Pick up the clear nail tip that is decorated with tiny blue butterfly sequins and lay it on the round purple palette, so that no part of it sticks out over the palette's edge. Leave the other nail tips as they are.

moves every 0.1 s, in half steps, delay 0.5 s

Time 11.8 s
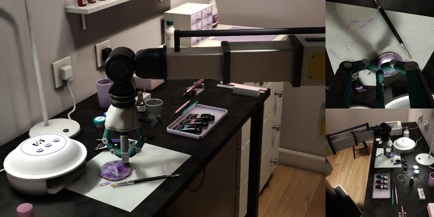C523 R471642500498600499420497440008t500486633i510506632m490506632e498581499

hold
hold
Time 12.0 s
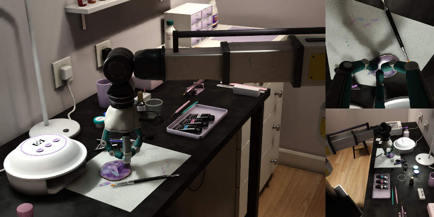C523 R471642499499600499429499430008t500486633i510506632m490506632e497581497

hold
R502510501e503510500
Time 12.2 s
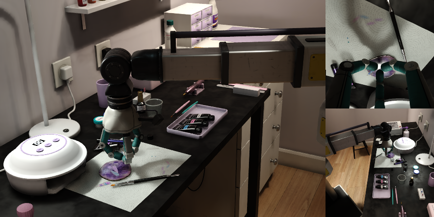C523 R471642498500600500436500424008t500486633i510506632m490506632e496581497

R502526501e503526500
R500536500e501536498
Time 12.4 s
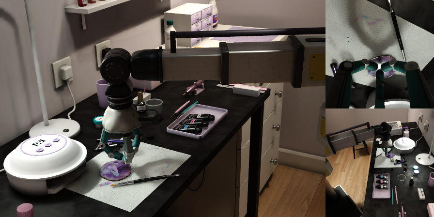C523 R471642498500600500436500423008t500486633i510506632m490506632e496581497

R500530500e501530498
hold
hold
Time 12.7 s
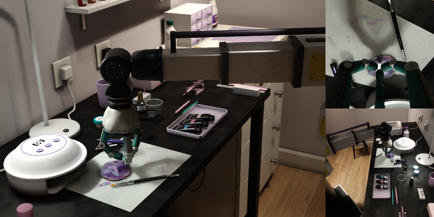C523 R471642498500600499436500423008t500486633i510506632m490506632e496581497

hold
hold
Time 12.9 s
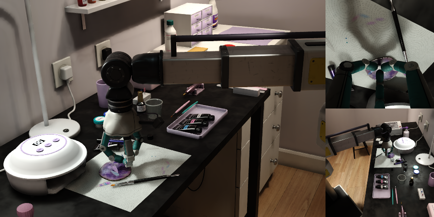C523 R471646498500600499436500423008t500486633i510506632m490506632e496583497

hold
Rt500500499i501500501m499500500
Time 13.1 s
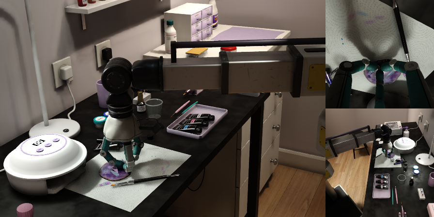C523 R471649498500600499436500423008t500486633i510506632m490506632e496587497

Rt500498500i503502501m497502500
Rt500496500i505503501m495503500
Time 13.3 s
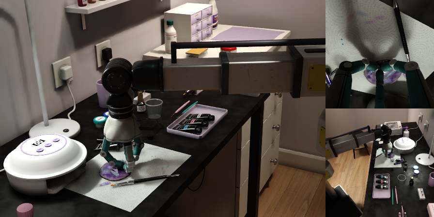C523 R471648498500600499436500423008t500486633i510506632m490506632e496587497

Rt500496500i505503500m495503500
Rt500497500
Ri502501500
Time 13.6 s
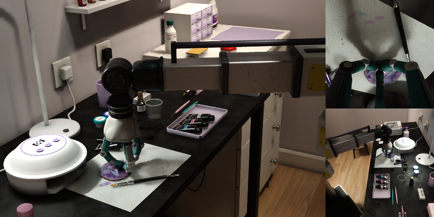C523 R471648498500600499436500423008t500486633i510506632m490506632e496587497

hold
hold
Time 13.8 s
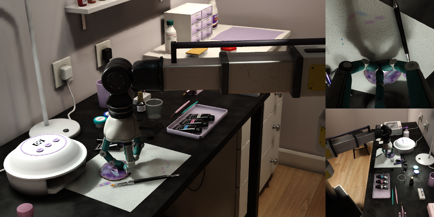C523 R471648498500600499436500423011t500485633i511507632m489507632e496587497

hold
hold
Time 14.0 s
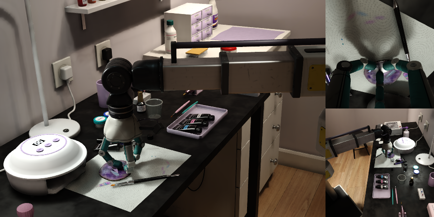C523 R471648498500600499436500423018t500483633i514508632m486508632e496587497

R500492500e500492500
R500478500e500478500
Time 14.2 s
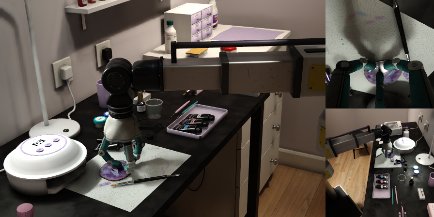C523 R471648498500600499436500423020t500482633i515509632m485509632e496587497

R500462500e501464498
R500448500e501456498
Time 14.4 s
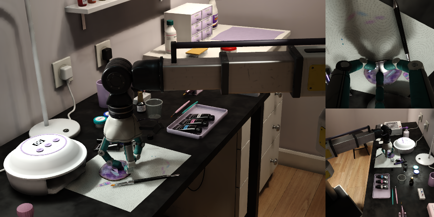C523 R471648498500600499436500423020t500482633i516509632m485509632e496587497

R500438500e501452498
R500440500e501454498
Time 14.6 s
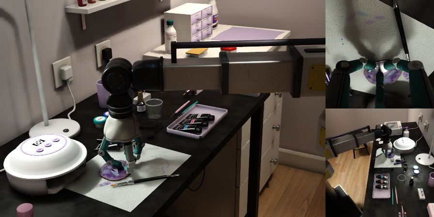C523 R471648498500600499436500423020t500482633i516509632m485509632e496587497

R500442500e501454498
R500440500e501454498
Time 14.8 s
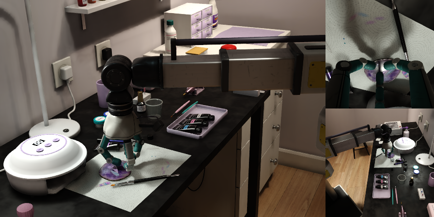C523 R471646498500600499436500423020t500482633i516509632m485509632e496585497

R500440500e501454498
R500446500e501454498
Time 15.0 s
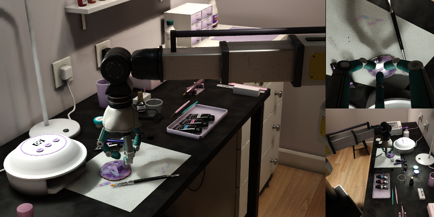C523 R471641498500600499436500423020t500482633i516509632m485509632e496580497

R500456500e501458498
hold
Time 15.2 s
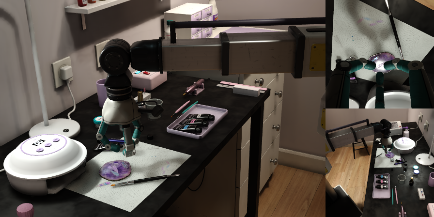C523 R471636498500600499436500423020t500482633i516509632m485509632e496575497

hold
hold
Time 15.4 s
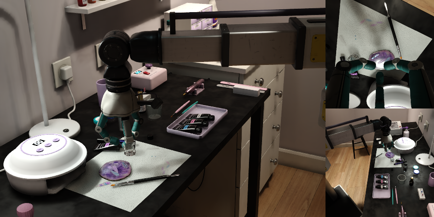C523 R471631498500600499436500423020t500482633i516509632m485509632e496570497

hold
hold
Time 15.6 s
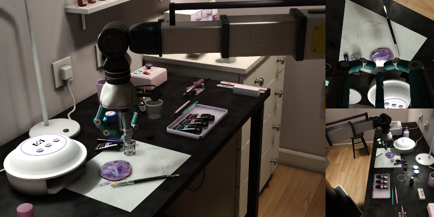C523 R471626498500600499436500423020t500482633i516509632m485509632e496565497

hold
hold
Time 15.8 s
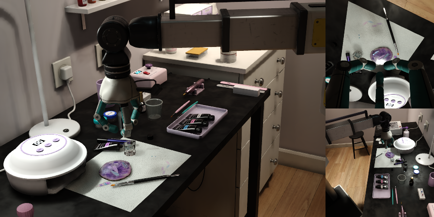C523 R471624498500600499436500423020t500482633i516509632m485509632e496562497

hold
hold
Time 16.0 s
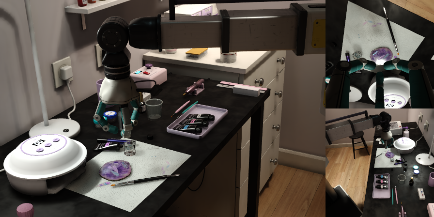C523 R471624498500600499436500423020t500482633i516509632m485509632e496562497

hold
hold
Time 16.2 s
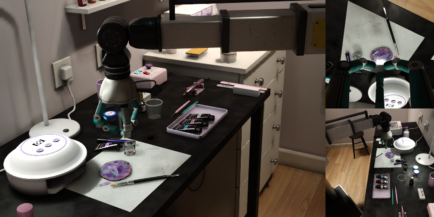C523 R471624498500600499436500423020t500482633i516509632m485509632e496562497

hold
hold
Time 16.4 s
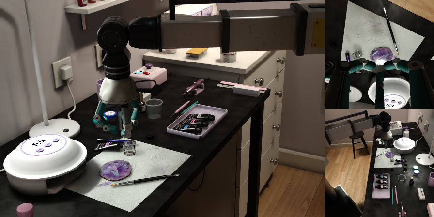C523 R471624498500600499436500423020t500482633i516509632m485509632e496562497

hold
hold
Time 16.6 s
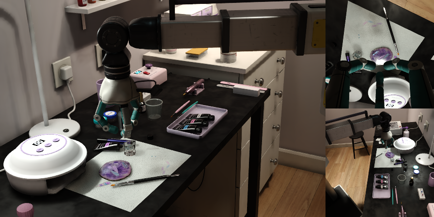C523 R471624498500600499436500423020t500482633i516509632m485509632e496562497

done
